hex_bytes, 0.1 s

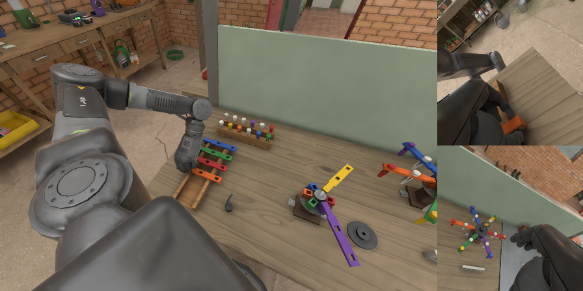R 494 78 11, 0 100 0, 71 0 71, 96, tips 15 -12 123, 21 106 124, 4 106 125, -13 107 122, -28 104 102. L -126 545 375, 0 100 0, 41 0 91, 13, tips 15 -27 124, 15 -67 126, 6 -43 74, -10 -40 66, -21 -39 60. Base. Head 45 48. Camera 588, -1 75 66, 100 2 0

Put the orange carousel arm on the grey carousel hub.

8008008008008008000008008008008008008008008008008008008008008008007FE7FA80E800800800EDE800800800800800800800800800800800800800800800800800800800800
